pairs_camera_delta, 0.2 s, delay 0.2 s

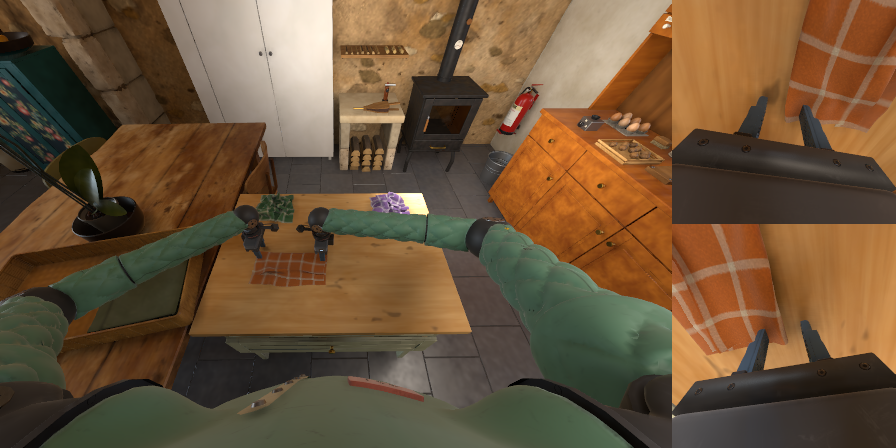R -54 119 953, 0 64 77, 4 -77 64, 46. L -313 110 960, 0 64 77, -4 77 -64, 46. Base. Head 0 50. Camera 1609, 0 -64 -77

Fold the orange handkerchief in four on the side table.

R: position x=+1 y=+5 z=+6 rotation rx=+0.0 ry=+0.1 rz=+0.0 | L: position x=+0 y=+5 z=+5
